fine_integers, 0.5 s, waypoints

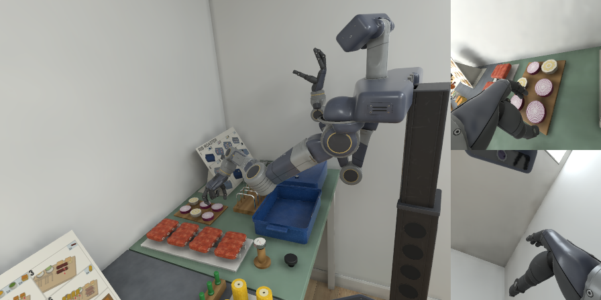R 334 -155 630, 66 13 74, -69 -27 67, 96, tips 15 -12 123, 21 106 124, 4 106 125, -13 107 122, -28 104 102. L 654 196 61, 0 0 -100, -57 -82 0, 71, tips 15 -4 125, 23 -90 126, 6 -90 125, -10 -40 67, -22 -39 59. Base. Camera -144 1003 694, 62 -72 -33, -78 -61 -13
33393,-15512,63034,5806,6286,17965,9600,1496,-1206,12306,2111,10568,12423,395,10636,12531,-1254,10672,12161,-2814,10439,10221,65428,19603,6066,-29955,9459,25,7100,1505,-399,12452,2332,-9004,12569,618,-8995,12532,-967,-4035,6655,-2160,-3882,5929,0,0,0

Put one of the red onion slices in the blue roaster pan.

33413,-15508,63032,5808,6289,17965,9600,1492,-1200,12307,2112,10562,12425,393,10631,12533,-1256,10666,12164,-2815,10434,10224,65435,19655,2501,-29961,9463,8,7108,1516,-381,12450,2329,-9023,12568,614,-9013,12533,-968,-4039,6664,-2147,-3881,5914,-18,7,1
